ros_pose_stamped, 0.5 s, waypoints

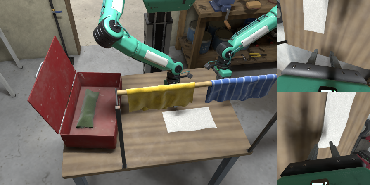R 542 -41 72, 37 0 -93, 87 34 35, 39. L 509 214 121, 27 1 -96, -96 1 -27, 42. Base. Camera 1288 -324 1091, -63 9 -77, 14 99 0
right_pose: {position: {x: 0.5422, y: -0.0407, z: 0.0718}, orientation: {x: 0.563, y: 0.805, z: 0.110, w: 0.154}}
right_gripper: {position: 0.0393}
left_pose: {position: {x: 0.5086, y: 0.2139, z: 0.1214}, orientation: {x: -0.699, y: 0.702, z: -0.094, w: 0.102}}
left_gripper: {position: 0.0417}
base: {forward: 0.0000, left: 0.0000, turn_left: 0.000}

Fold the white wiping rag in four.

right_pose: {position: {x: 0.5626, y: -0.0154, z: 0.0843}, orientation: {x: 0.440, y: 0.894, z: 0.045, w: 0.080}}
right_gripper: {position: 0.0423}
left_pose: {position: {x: 0.5018, y: 0.2532, z: 0.1629}, orientation: {x: -0.708, y: 0.707, z: -0.003, w: 0.009}}
base: {forward: 0.0000, left: -0.0001, turn_left: 0.000}
